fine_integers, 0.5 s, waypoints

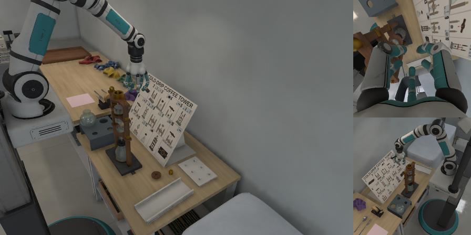R 550 101 456, -1 1 -100, 27 -96 -1, 48, tips 0 -32 146, 31 -10 146, 19 26 147, -19 26 146, -31 -10 146. Base. Camera 19 -925 1012, 52 66 -54, 81 -59 6
55027,10144,45625,-31029,-4217,61,4832,0,-3229,14635,3058,-1022,14631,1880,2589,14656,-1900,2599,14601,-3108,-1021,14649,0,0,0

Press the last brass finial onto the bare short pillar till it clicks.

61622,-2243,39839,-31111,-4563,-23,4852,0,-3250,14592,3145,-1021,14609,1921,2636,14592,-1985,2711,14580,-3105,-1029,14586,-9,-21,0
